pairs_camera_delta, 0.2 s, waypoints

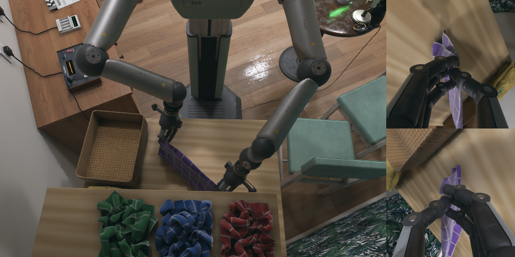R -119 35 1164, -21 67 72, 54 -53 65, 0, tips 0 -10 145, 23 -3 144, 0 7 148, -23 -4 144. L 125 238 1076, -29 59 75, -73 38 -57, 0, tips 0 8 144, 23 2 144, 0 -8 149, -23 3 145. Base. Camera 2008, -3 -38 -93

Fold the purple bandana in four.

R: position x=+17 y=-10 z=+14 rotation rx=-0.7 ry=-0.9 rz=+0.3 thumb thumb_x=+0 thumb_y=+11 thumb_z=-5 index index_x=+0 index_y=+0 index_z=+0 middle middle_x=+0 middle_y=-11 middle_z=-4 ring ring_x=+0 ring_y=-1 ring_z=-1 | L: position x=+17 y=-11 z=+15 rotation rx=-0.4 ry=-1.0 rz=+0.4 thumb thumb_x=+0 thumb_y=-10 thumb_z=-5 index index_x=+0 index_y=+1 index_z=+0 middle middle_x=+0 middle_y=+13 middle_z=-5 ring ring_x=+0 ring_y=+2 ring_z=-1 | base forward=+0 left=+0 turn_left=+0.0
